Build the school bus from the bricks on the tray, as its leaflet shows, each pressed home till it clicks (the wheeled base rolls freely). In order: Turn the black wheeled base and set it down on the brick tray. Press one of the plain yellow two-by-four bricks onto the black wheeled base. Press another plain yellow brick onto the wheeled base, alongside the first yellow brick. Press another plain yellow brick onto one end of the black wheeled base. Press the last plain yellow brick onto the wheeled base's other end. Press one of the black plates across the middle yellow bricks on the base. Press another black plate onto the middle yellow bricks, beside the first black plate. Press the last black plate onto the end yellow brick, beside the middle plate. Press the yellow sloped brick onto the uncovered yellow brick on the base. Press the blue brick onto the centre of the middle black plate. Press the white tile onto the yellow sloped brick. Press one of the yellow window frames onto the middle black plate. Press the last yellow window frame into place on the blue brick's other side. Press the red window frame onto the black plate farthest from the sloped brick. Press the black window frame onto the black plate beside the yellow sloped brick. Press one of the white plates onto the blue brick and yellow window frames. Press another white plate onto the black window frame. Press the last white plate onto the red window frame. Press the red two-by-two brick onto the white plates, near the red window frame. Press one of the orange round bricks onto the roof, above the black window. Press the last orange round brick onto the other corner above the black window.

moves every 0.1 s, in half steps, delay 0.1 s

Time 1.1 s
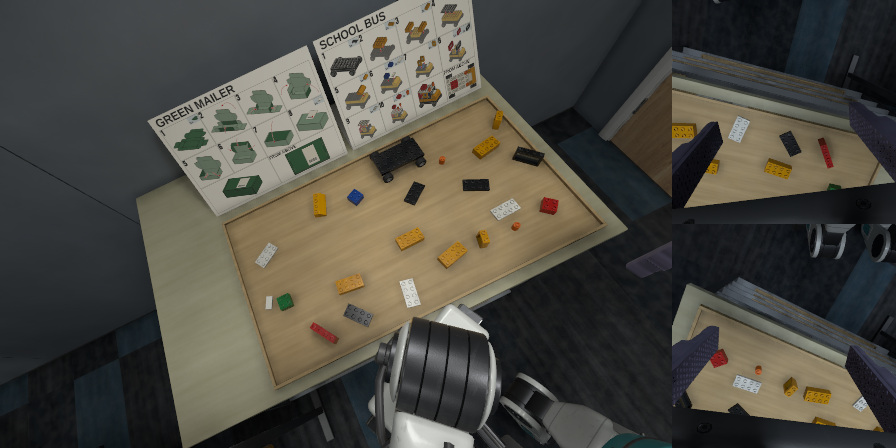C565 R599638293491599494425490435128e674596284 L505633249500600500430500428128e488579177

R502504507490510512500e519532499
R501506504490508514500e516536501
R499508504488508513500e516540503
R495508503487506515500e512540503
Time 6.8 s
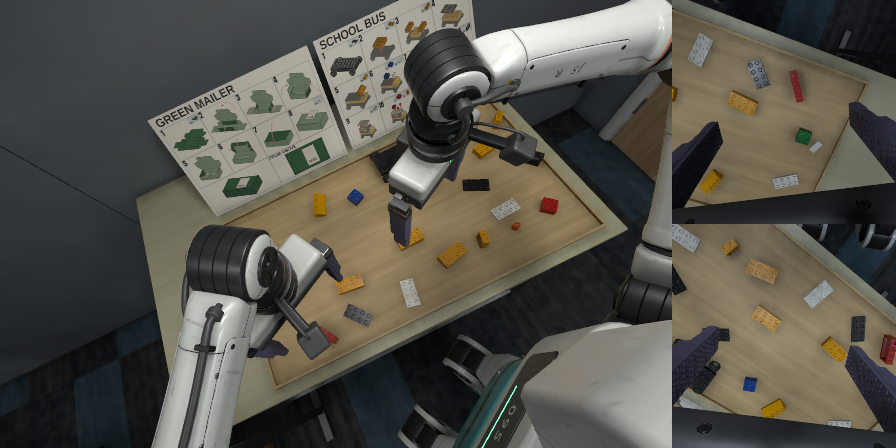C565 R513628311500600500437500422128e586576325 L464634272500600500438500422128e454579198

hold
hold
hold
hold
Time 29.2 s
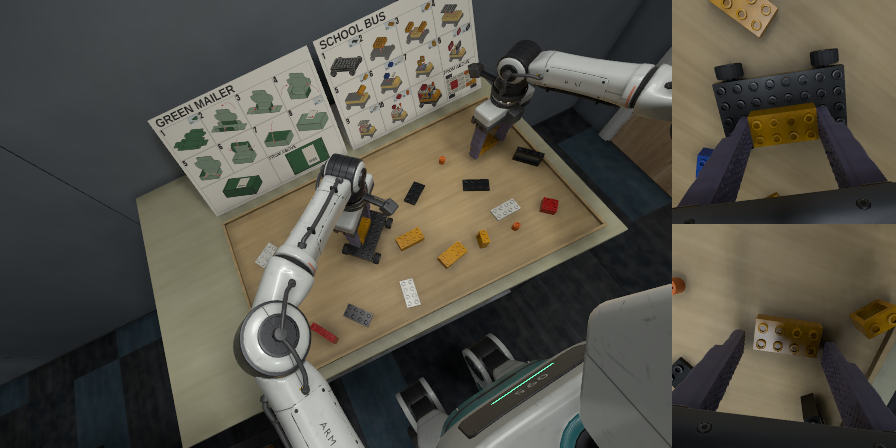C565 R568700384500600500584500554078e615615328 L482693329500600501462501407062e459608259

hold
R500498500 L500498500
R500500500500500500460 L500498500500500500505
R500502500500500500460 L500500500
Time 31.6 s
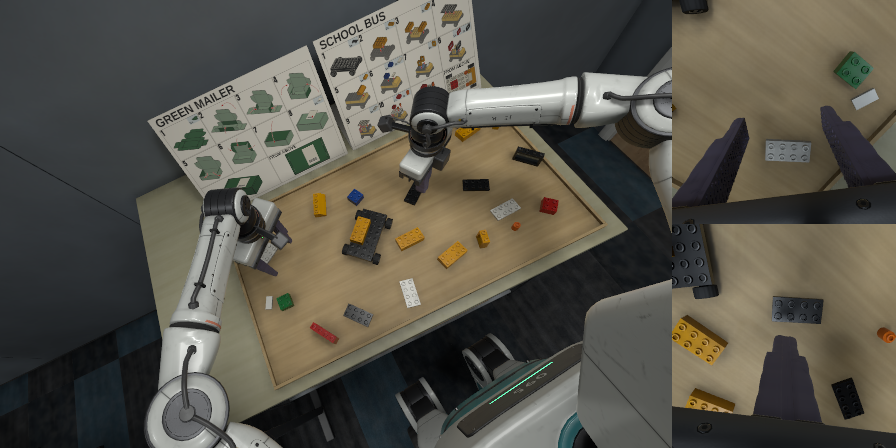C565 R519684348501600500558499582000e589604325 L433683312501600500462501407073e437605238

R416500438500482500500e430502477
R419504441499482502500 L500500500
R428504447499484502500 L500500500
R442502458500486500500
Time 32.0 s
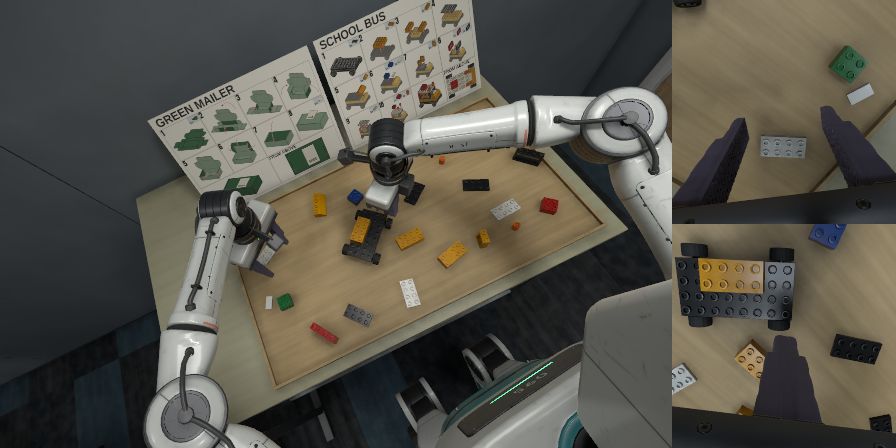C565 R500684334501600500545500589000e572604320 L432683312500600500462500407073e436605238

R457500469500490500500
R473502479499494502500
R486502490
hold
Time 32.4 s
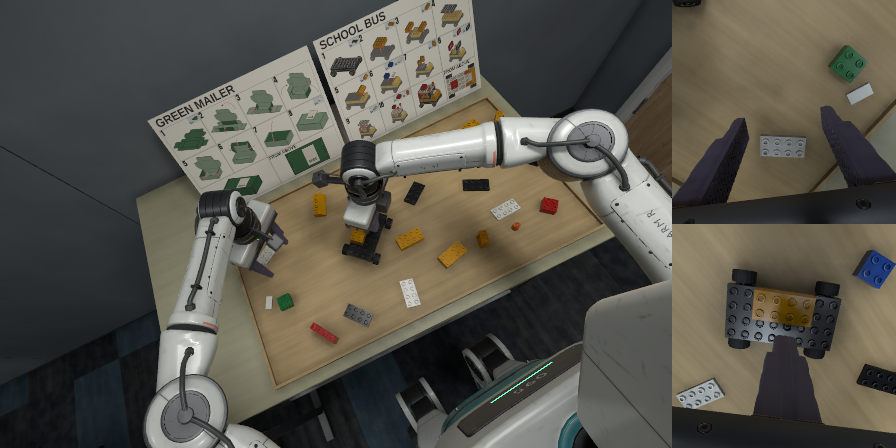C565 R490684326501600500538500593000e563606316 L432683312500600500462500407073e436605238

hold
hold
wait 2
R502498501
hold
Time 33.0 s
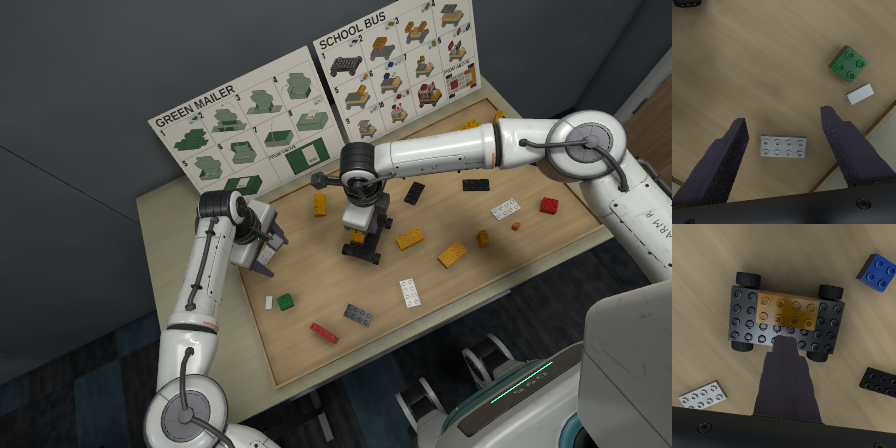C565 R489684326500600500538500593000e563606316 L432683312500600500462500407073e436605238

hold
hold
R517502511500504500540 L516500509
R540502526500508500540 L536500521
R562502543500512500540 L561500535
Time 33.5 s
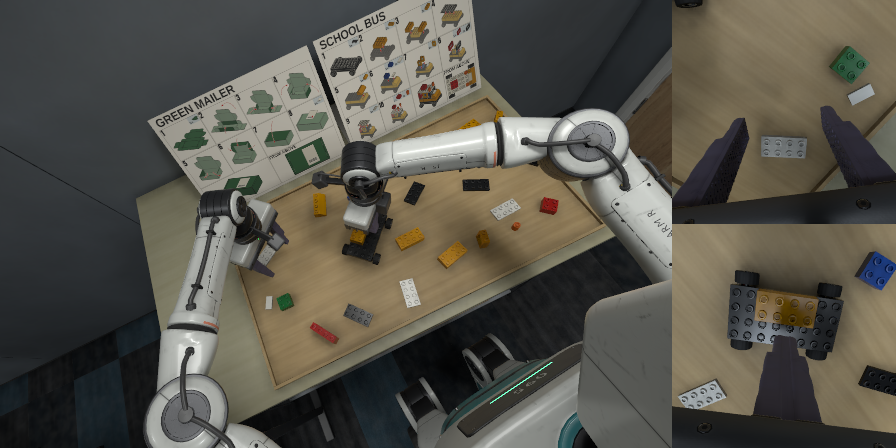C565 R491684327500600500539500592000e565605317 L433683313500600500463500407073e437605238

R578504552500518500540 L577500544e540496547
R587504557500520500540 L582500547e548494550
R589502558500518500538 L576498545
R587502557501518498500 L559500534
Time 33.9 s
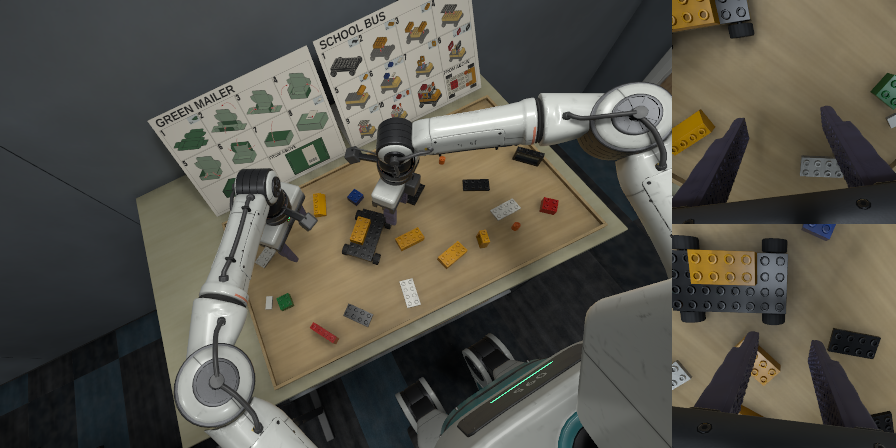C565 R507685338500600500550500587061e580604323 L449683322500600500462500407073e445605248

R587504557501520498500 L537500521
R587504557500520500500 L518500509
R587502557500518500500e565498505
R587502557501518498500
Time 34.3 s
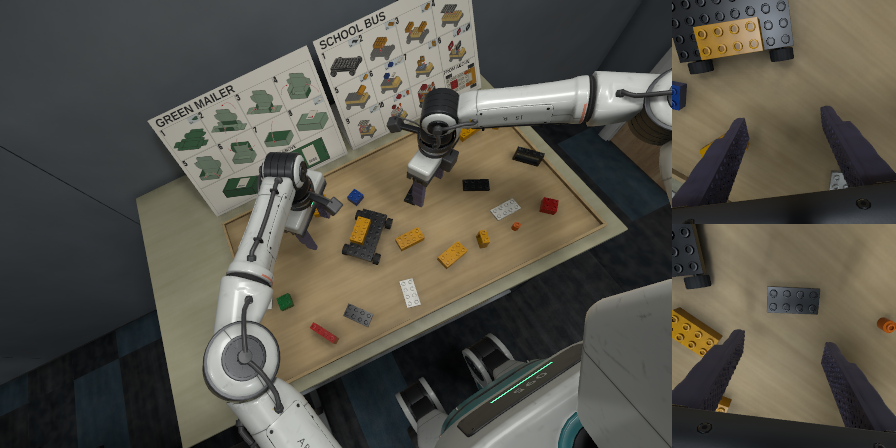C565 R527686351500600500562500578078e597604326 L458683327500600500462500407073e451606253

R585502557501520498500
R587504557500520500500
R587502557500518500500
R587502559501518498500
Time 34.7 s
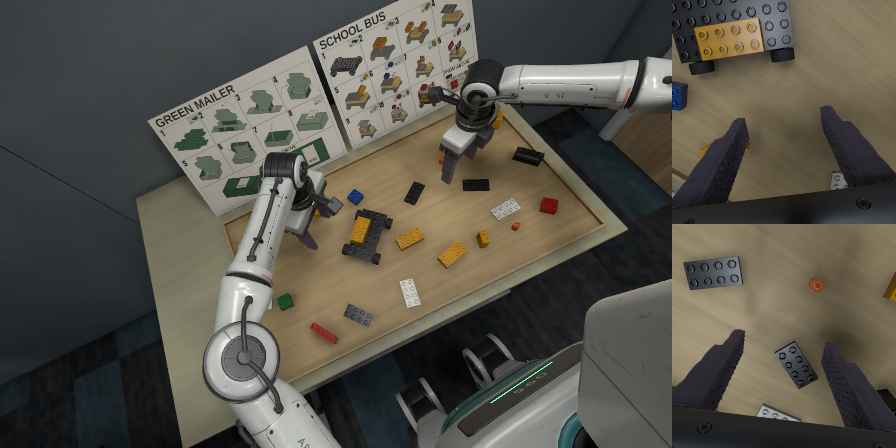C565 R547686363500600500573500568078e611605326 L458683327500600500462500407073e451606253

R587504559501520498500
R587504557500520500500e535508496
R587504557500520500500e526504495
R587502557501518498500e522510496
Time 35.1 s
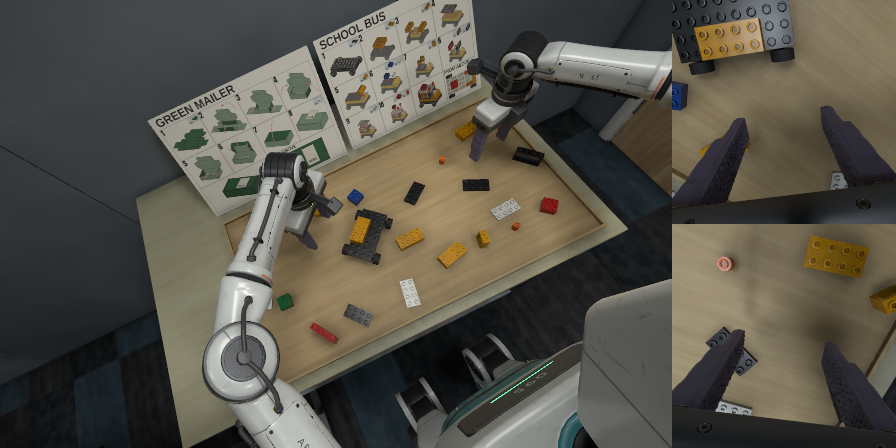C565 R566687376500600500582500557078e620608325 L458683327500600500462500407073e451606253

R587502557501518498500
R585504557500520500500
R580504553500518500500
R563502541502514499500
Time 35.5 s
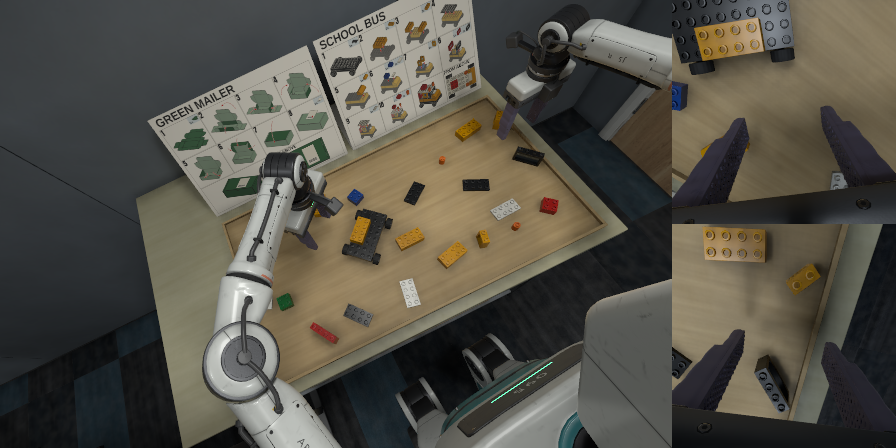C565 R586687389500600499590500544078e624611325 L458683327500600500462500407073e451606253

R540500528502508499500
R519500514501504498500
hold
R499500502
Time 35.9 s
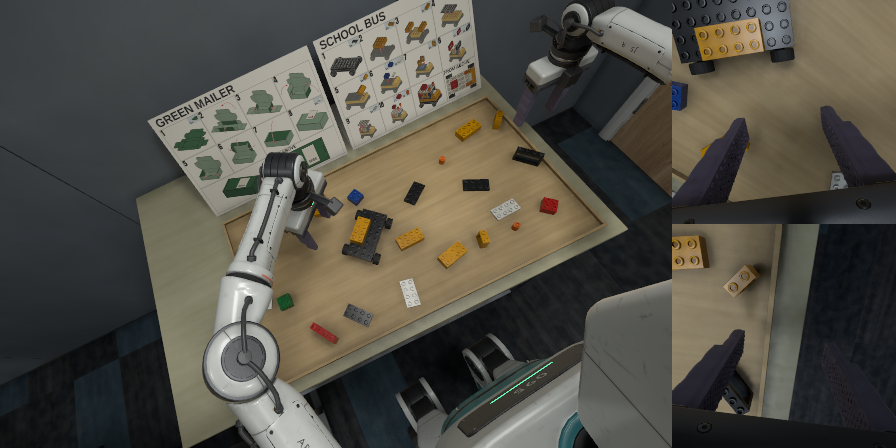C565 R596688396500600500593500537078e623613326 L458683327500600500462500407073e451606253

hold
R500500500
B500500501
B500500511
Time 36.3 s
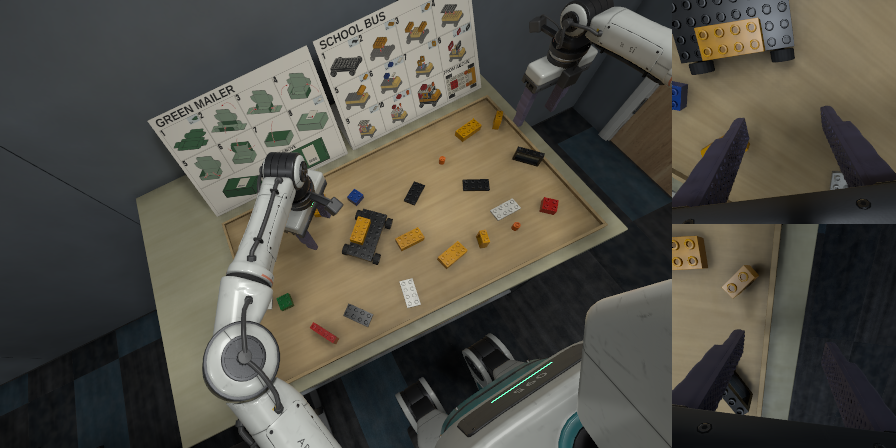C565 R596688396500600500593500537078e623613326 L458683327500600500462500407073e451606253

B500500528
R496498501 L496502499 B500500544
R494498500 B500500552
B500500551
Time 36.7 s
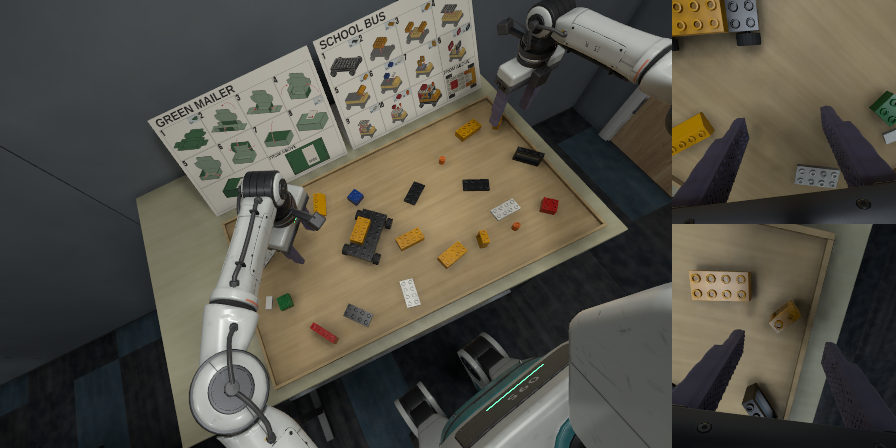C565 R577688399500600500589500546078e614613331 L447683317500600500472500404073e448606244

B500500541
B500500523
R504502501
R506502502 L503498503
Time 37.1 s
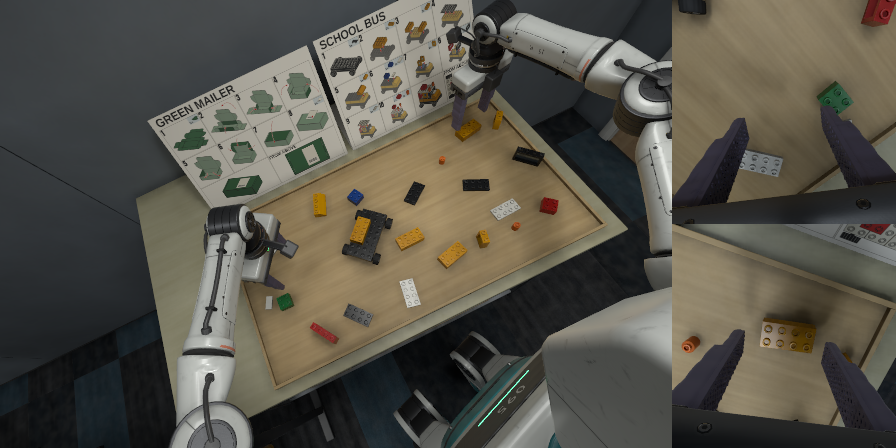C565 R557688400501600500584499555078e598613337 L437683305500600501482501402073e444606231

hold
hold
hold
R502518499 L500500500
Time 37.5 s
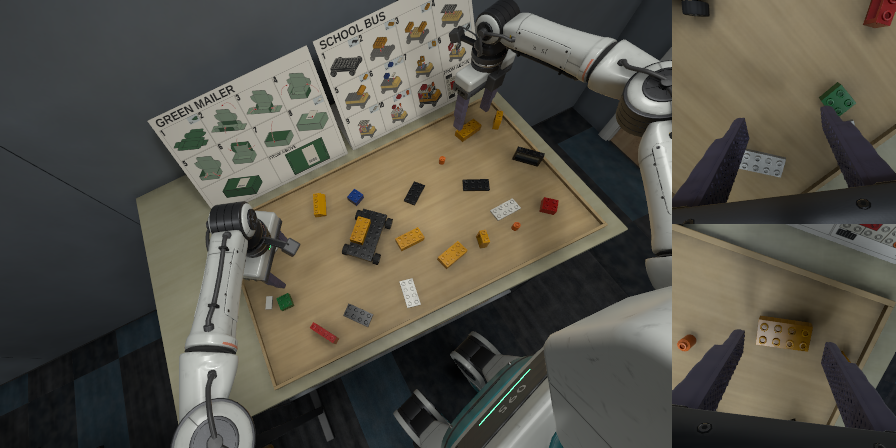C565 R559688400501600500584500555078e599613337 L437683306500600500481500402073e445606231

R504538499
R504550499
R502550501500500500491
R500538500
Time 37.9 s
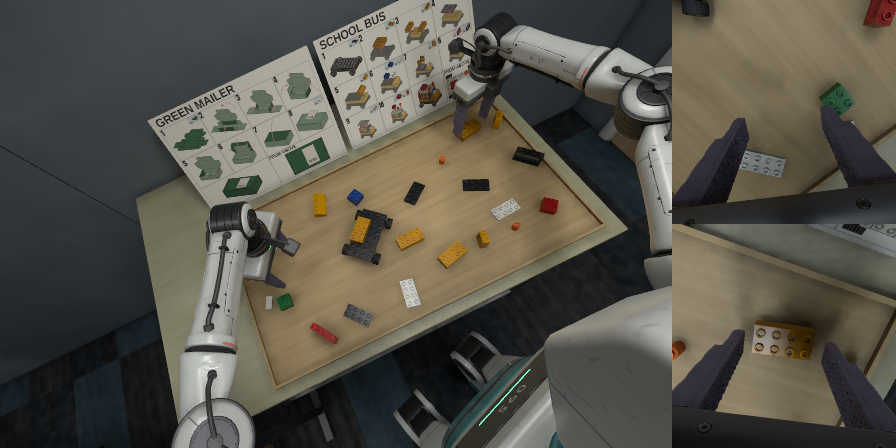C565 R559696400501600500584500555078e600616338 L437683306500600500482500402073e445606231

R500524500
hold
R500502500
hold
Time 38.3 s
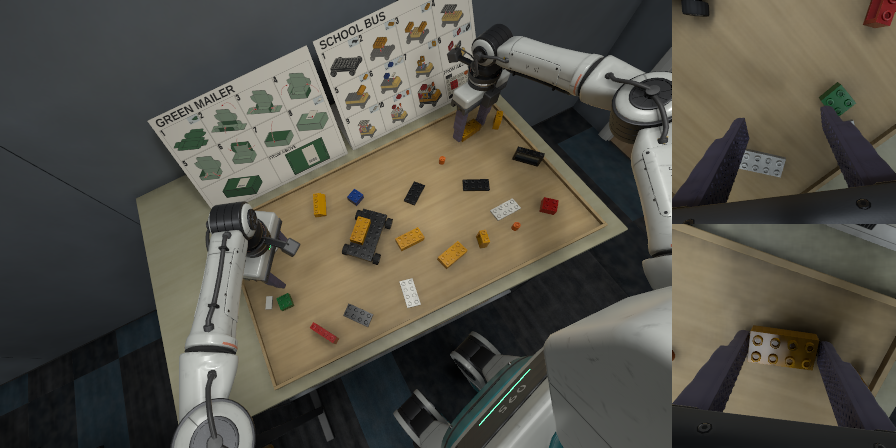C565 R559701400501600500584499555069e599619338 L437683306500600500482500402073e445606231

R500500500500500500460
R500500500500500500460
R500500500500500500490
R500500500500500500490
R500488500500500500490
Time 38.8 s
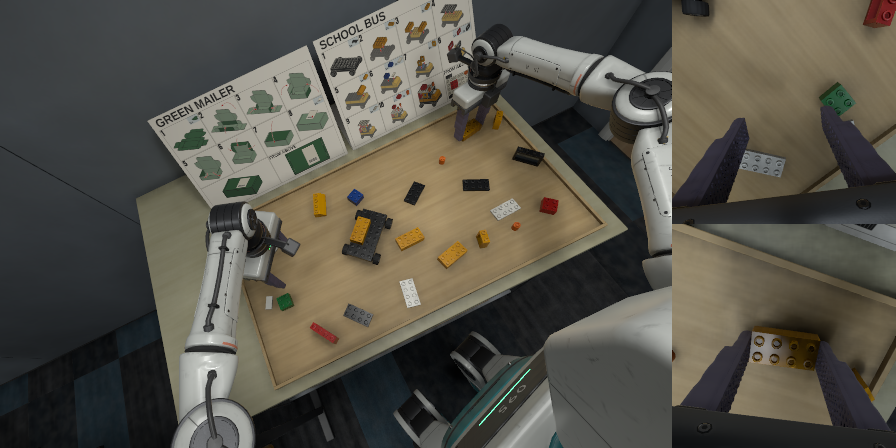C565 R559701400501600500584500555062e599619338 L437683306500600500482500402073e445606231

R500468500
R500452500
R501448498
R500454500
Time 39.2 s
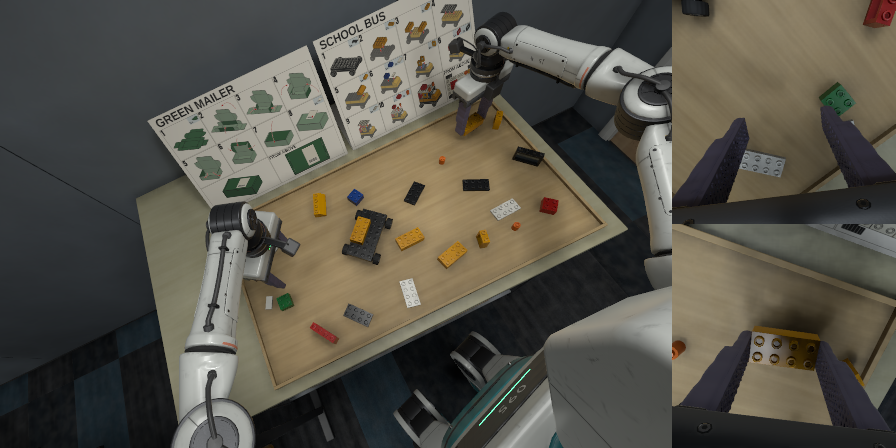C565 R559693400500600500584500554062e600616338 L437683306500600500482500402073e445606231

R500466500
R498478499
hold
R500498500
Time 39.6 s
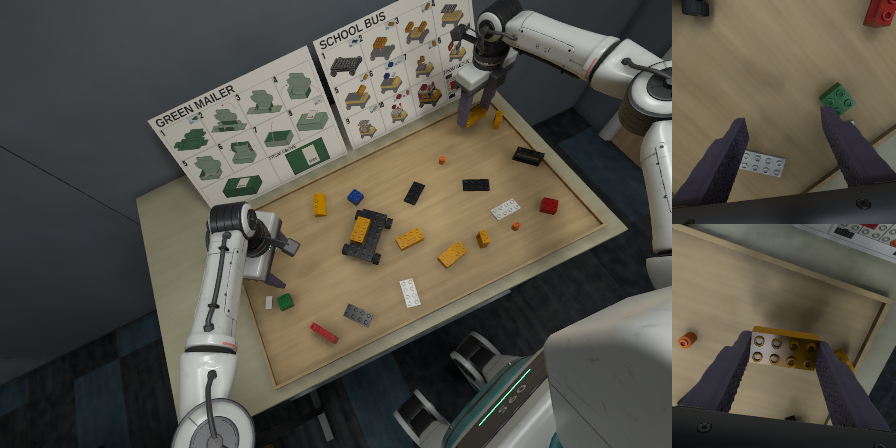C565 R559686400500600500584500555062e600613337 L437683306500600500482500402073e445606231

hold
hold
B500500495
B500500481
R502500501 L502500501 B500500463
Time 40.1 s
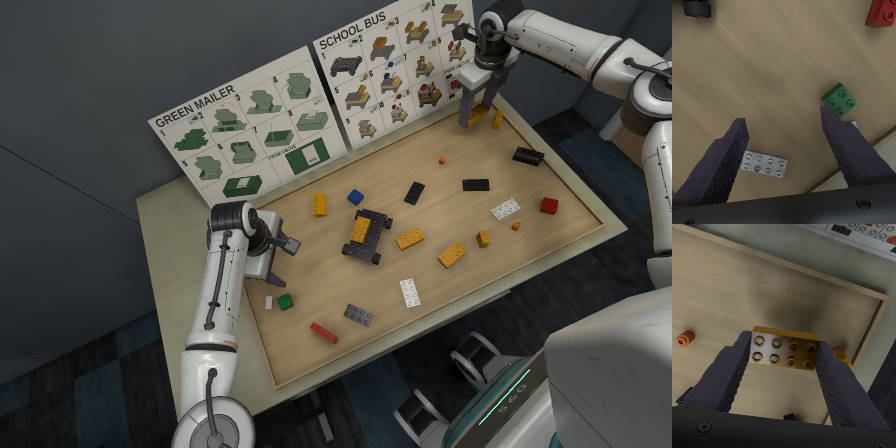C565 R561686400501600500584499554062e601613337 L438683307500600500480500402073e445606232

R506502502 L503500503 B500500451
L503500503 B500500448
B500500455
B500500470
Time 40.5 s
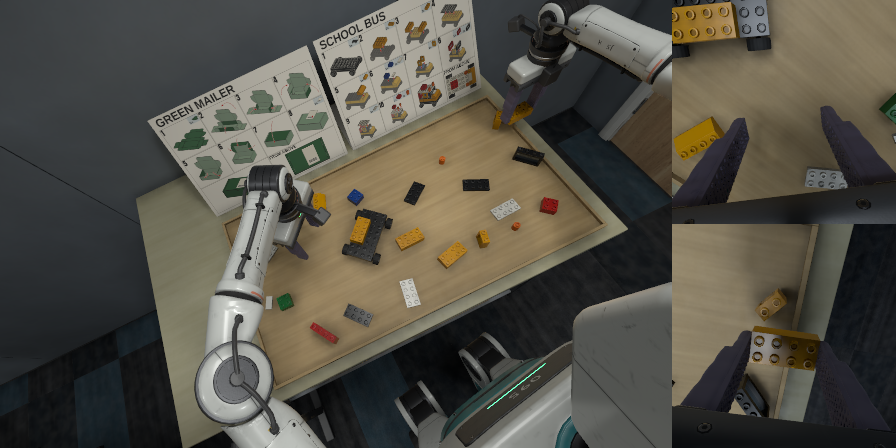C565 R589687397500600500591500540062e617613330 L454683323500600500466500406073e449606247

R496498499 B500500488
R494498500 L497500497
hold
hold
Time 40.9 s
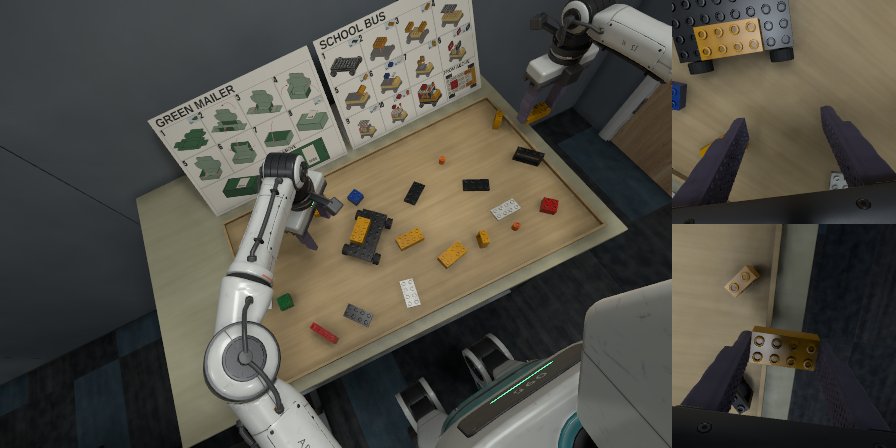C565 R595686396500600500593500537062e623613326 L458683327500600500463500407073e451606253

hold
R483500489500496500500 L484500491
R462498474500492500500 L463500479
R439496459500488500500 L439500465
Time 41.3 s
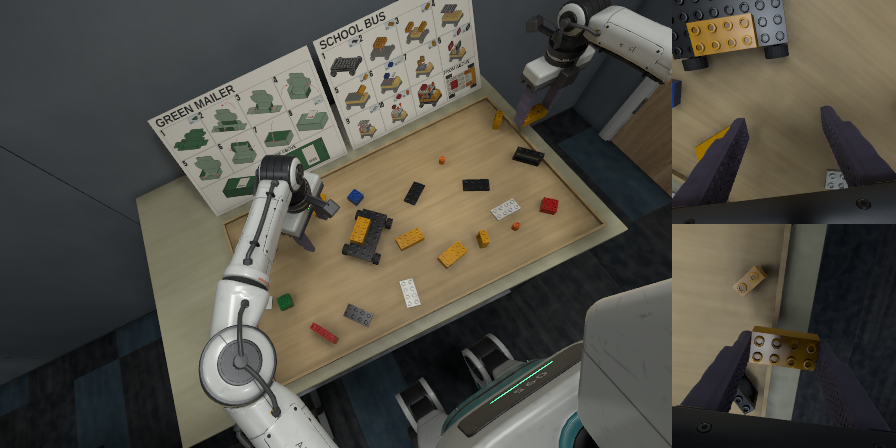C565 R593687394501600500592499539062e623613326 L455683325500600500463500407073e449606251

R424496448499484502500 L425500457
R414496445499480502500 L417500455e461496457
R415496443498480499500 L421500456e466496459
R415496443498482499500 L441500466e475500472
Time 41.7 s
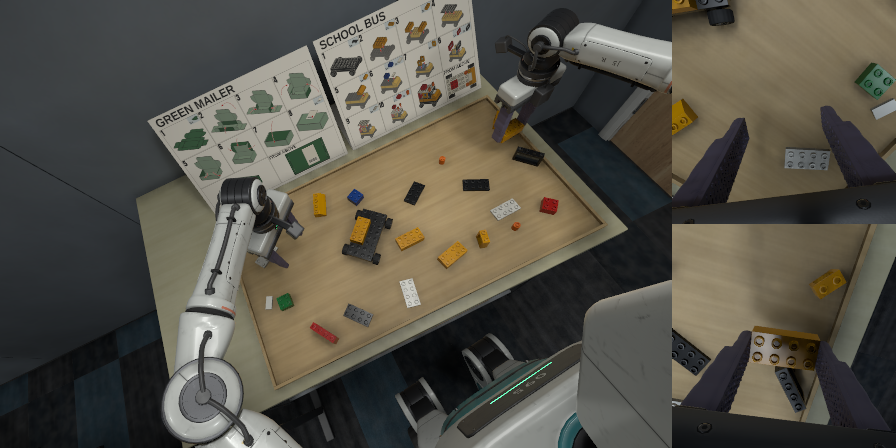C565 R575686383500600500586499551062e624610325 L438683316500600500463500407073e440605242

R415496443499482502500 L461500478
R415498443499482502500 L480500490
R415498443499482502500e459486505
R415498443498480499500
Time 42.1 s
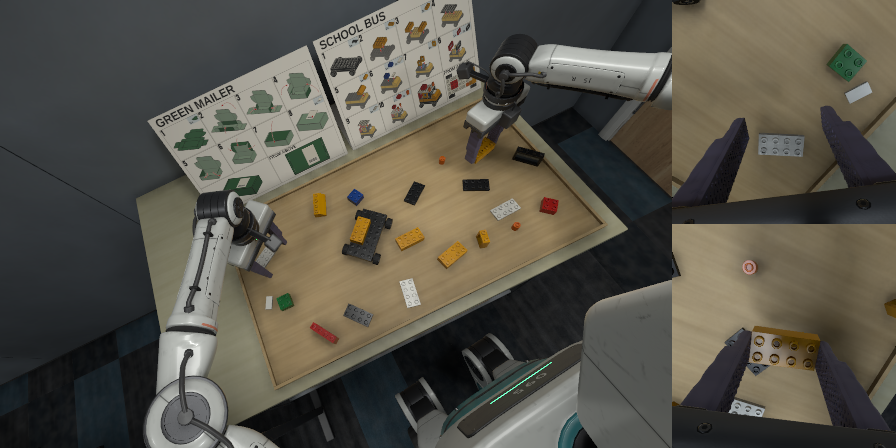C565 R556685370500600500578500563062e618608326 L431683312500600500463501407073e436605237

R417496442498480499500
R415498442499482502500
R415498443499482502500
R415496443500482500500
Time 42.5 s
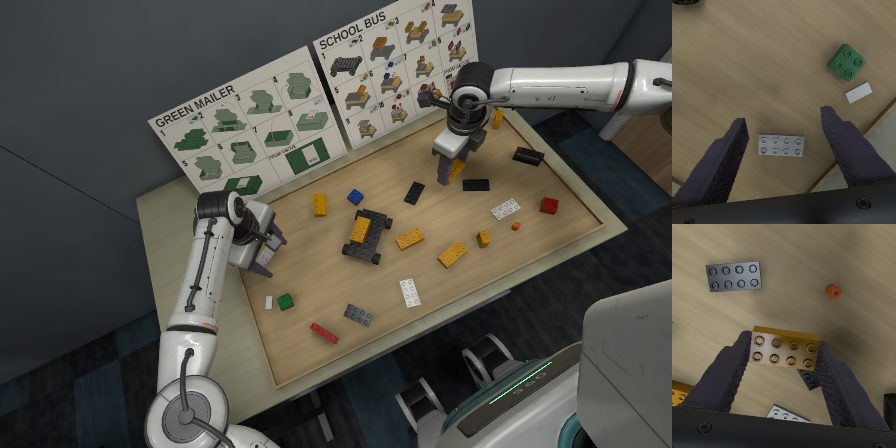C565 R537684357501600500568500573062e606605327 L431683312500600500463500407073e436606237

R414496445500482500500
R416496444499480502500e431492492
R416498444499480502500
R415500443499482502500
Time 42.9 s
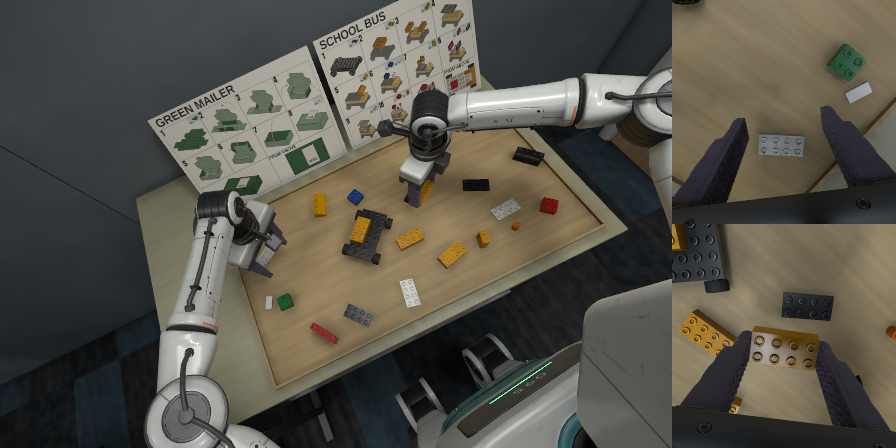C565 R518683345501600500556500583062e591604326 L431683312500600500463500407073e436605237

R415502443500482500500
R420502447500482500500
R427502451499484502500
R437502459499486502500
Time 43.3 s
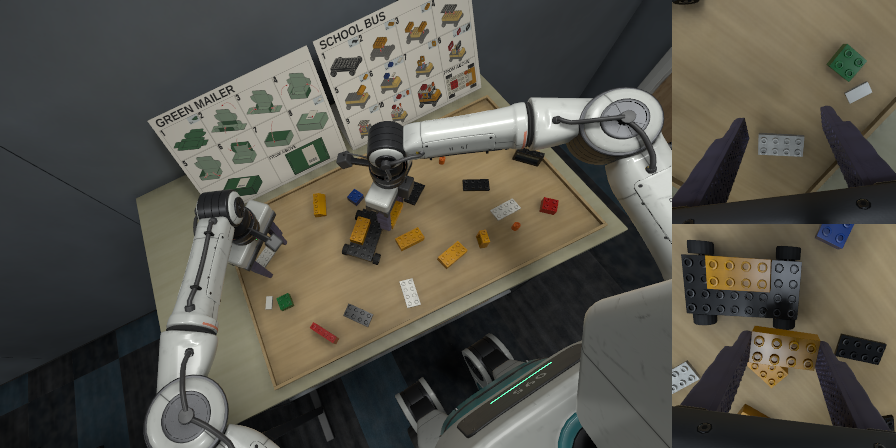C565 R500684333501600500544500590062e574605322 L431683312500600500463500407073e436605238

R451500469501490502500
R468500480502494501500
R481500488500496500500
hold
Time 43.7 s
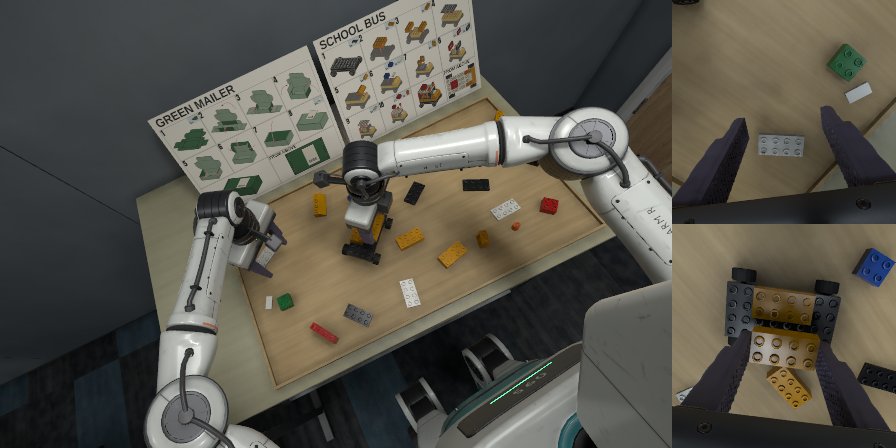C565 R490684326501600500538499593062e564607318 L431683312500600500463500407073e436605238

hold
R500500500
hold
R500502500
R501510498
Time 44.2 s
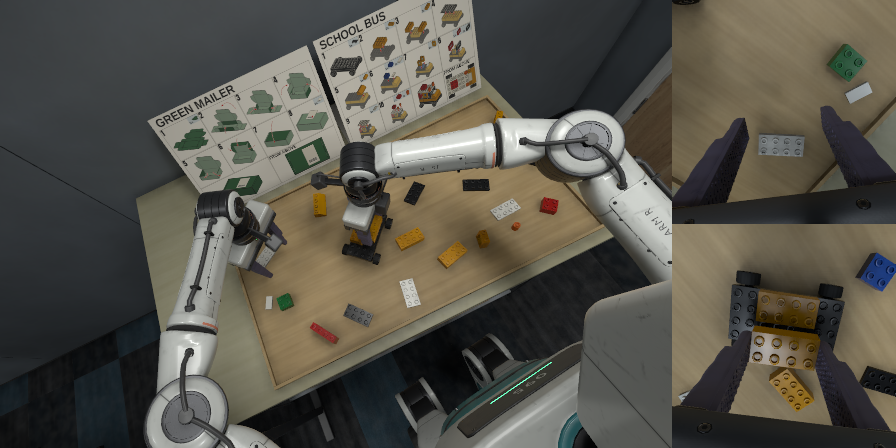C565 R490684326501600500537500593062e563607317 L431683312500600500463500407073e436605238

R503518497499500498500
R502522499
R500526500
R498524501
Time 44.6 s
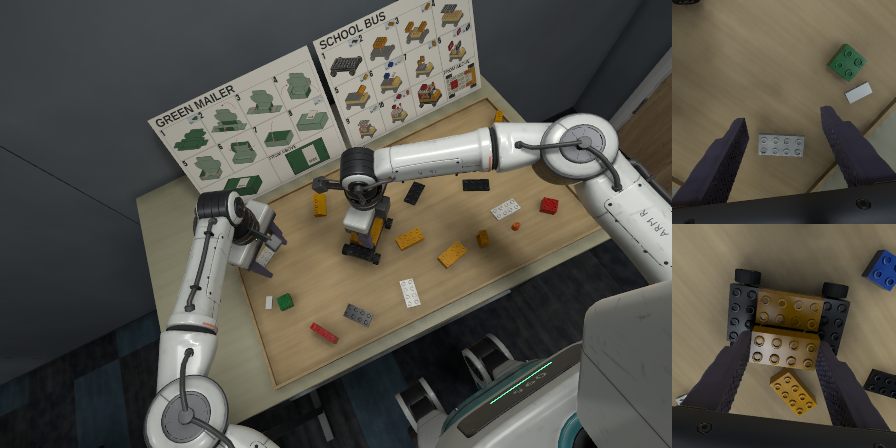C565 R490688326502600499537500593062e563609317 L431683312500600500463500407073e436605238

R498518501
R499512502
R500512500
R500524500
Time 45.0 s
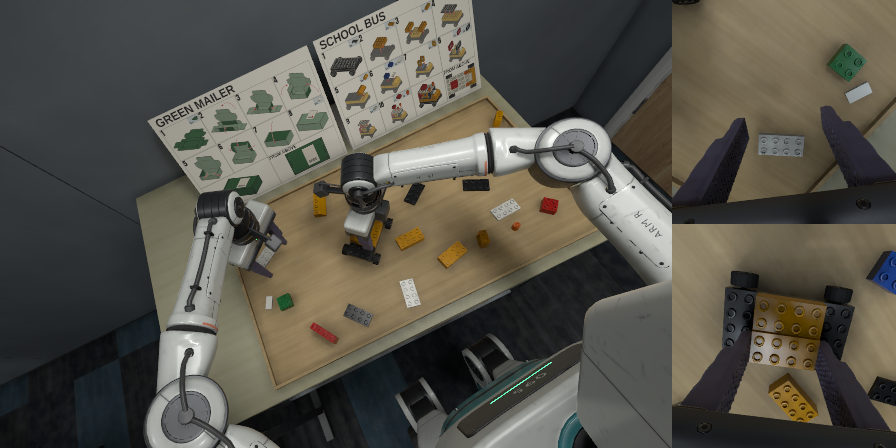C565 R490692326502600499537500593062e562611317 L431683312500600500463500407073e436605238

R500536500
R500536500
hold
R502532501
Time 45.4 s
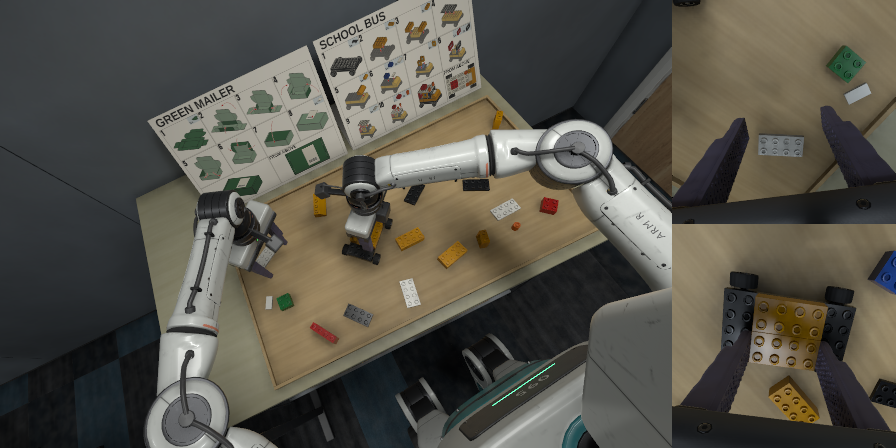C565 R490693326501600500538500593062e562612318 L432683312500600501463500407073e436605238

hold
R502530501499500498510
R502518501499500498506
R500504500499500498511
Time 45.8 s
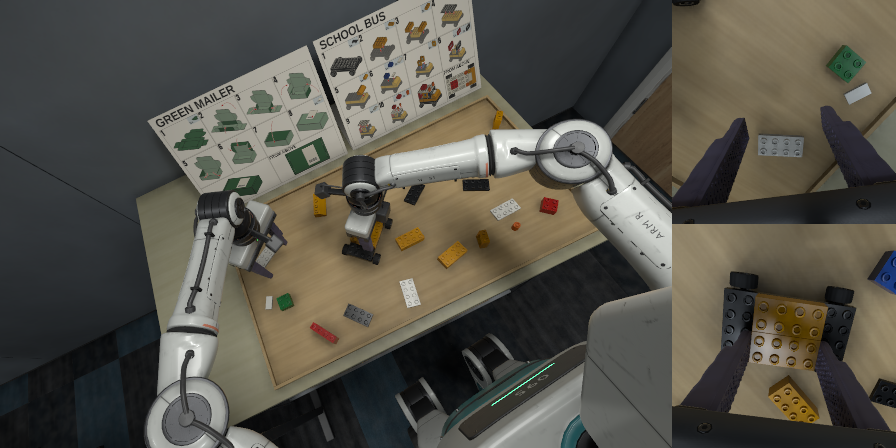C565 R490693326501600500538500593064e562612318 L431683312500600500463500407073e436605238

R500498500
R500494500
R500476500501500502500
R504460499501502504505e514470502
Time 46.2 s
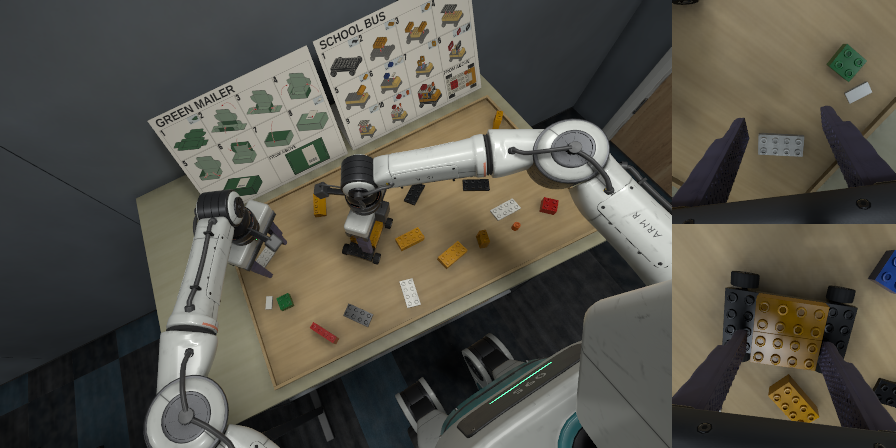C565 R490692326502600499537500593073e562612317 L431683312500600500463500407073e436605237

R532462491501512502500e535460510
R562472481500522500500e561460520
R585486475500530500500e579462523
R596498472500534500500e587466522
